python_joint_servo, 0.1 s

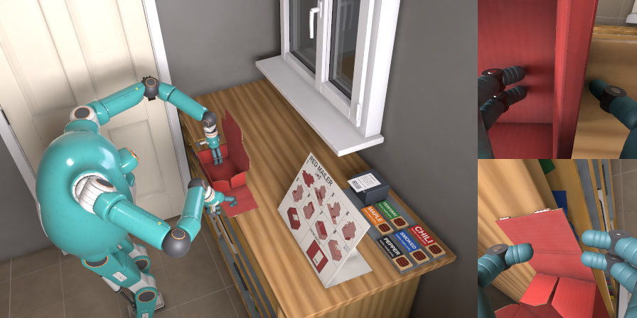R joints 58 64 -60 120 49 -65 -91, 480 -179 42, 46 18 -87, -86 32 -39, 45, tips 0 -32 129, 12 30 131, -12 30 131. L joints 98 45 -108 74 106 -60 -45, 548 188 16, 1 2 -100, -1 100 2, 65, tips 0 42 141, 12 -40 142, -12 -40 142. Torso joints 477. Base. Camera 175 -1460 1389, 22 74 -64, 93 -35 -8
right.servo_j([1.008, 1.113, -1.046, 2.091, 0.855, -1.141, -1.593])
right.gripper.move(0.045)
right.move_thumb(0.000, -0.032, 0.129)
right.move_index(0.012, 0.030, 0.131)
right.move_middle(-0.012, 0.030, 0.131)
left.servo_j([1.719, 0.780, -1.884, 1.295, 1.853, -1.055, -0.785])
left.gripper.move(0.065)
left.move_thumb(0.000, 0.042, 0.141)
left.move_index(0.012, -0.040, 0.142)
left.move_middle(-0.012, -0.040, 0.142)
torso.move(0.477)
base.move(0.000, 0.000, 0.000)

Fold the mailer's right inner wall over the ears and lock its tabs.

right.servo_j([0.971, 1.066, -1.150, 2.104, 0.542, -1.159, -1.645])
right.move_index(0.012, 0.031, 0.131)
right.move_middle(-0.012, 0.031, 0.131)
left.servo_j([1.717, 0.768, -1.894, 1.288, 1.843, -1.059, -0.776])
left.gripper.move(0.067)
left.move_index(0.012, -0.041, 0.143)
left.move_middle(-0.012, -0.041, 0.143)
